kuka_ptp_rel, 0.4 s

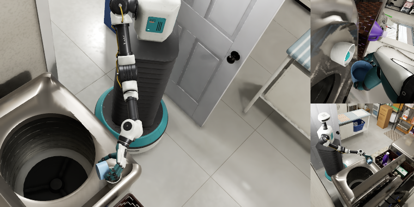R joints 43 -12 42 -69 -34 -9, 732 -191 100, 43 -80 -41, 88 48 -2, 69, tips 15 6 125, 21 90 125, 4 89 125, -13 84 122, -27 86 109. Torso joints 407. Camera 1256 -222 1641, -50 15 -86, 0 99 17

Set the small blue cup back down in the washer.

PTP_REL {A1 0.94, A2 -0.56, A3 5.58, A4 8.21, A5 -13.60, A6 3.10}
GRIP(53.6)
